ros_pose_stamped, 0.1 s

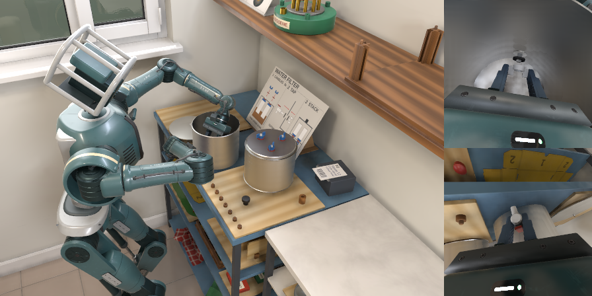R 347 192 51, 38 53 -76, -68 71 15, 19. L 405 249 71, -44 -41 -80, -70 71 2, 39. Base. Camera 340 -1174 1108, 7 81 -59, 100 -9 0
right_pose: {position: {x: 0.3468, y: 0.1921, z: 0.0512}, orientation: {x: -0.325, y: 0.880, z: 0.192, w: 0.288}}
right_gripper: {position: 0.0187}
left_pose: {position: {x: 0.4046, y: 0.2494, z: 0.0708}, orientation: {x: 0.361, y: -0.878, z: 0.112, w: 0.295}}
left_gripper: {position: 0.0390}
base: {forward: 0.0000, left: 0.0000, turn_left: 0.000}

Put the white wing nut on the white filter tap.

right_pose: {position: {x: 0.3470, y: 0.1921, z: 0.0514}, orientation: {x: -0.325, y: 0.880, z: 0.192, w: 0.288}}
right_gripper: {position: 0.0000}
left_pose: {position: {x: 0.3992, y: 0.2433, z: 0.0542}, orientation: {x: 0.359, y: -0.876, z: 0.117, w: 0.299}}
left_gripper: {position: 0.0268}
base: {forward: 0.0002, left: 0.0000, turn_left: 0.000}
